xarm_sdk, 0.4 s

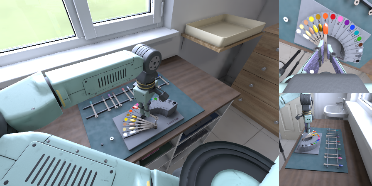R 544 -110 108, 0 0 -100, 36 -93 0, 7. Base. Camera 273 91 546, 60 -38 -70, -57 -82 -3
arm.set_servo_cartesian([543.6, -110.5, 107.5, 180.0, 0.1, 20.9])
arm.set_gripper_position(51)
base.move(0.0, 0.0, 0.0)

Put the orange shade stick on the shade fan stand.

arm.set_servo_cartesian([543.7, -110.3, 92.9, 180.0, 0.1, 20.9])
arm.set_gripper_position(3)
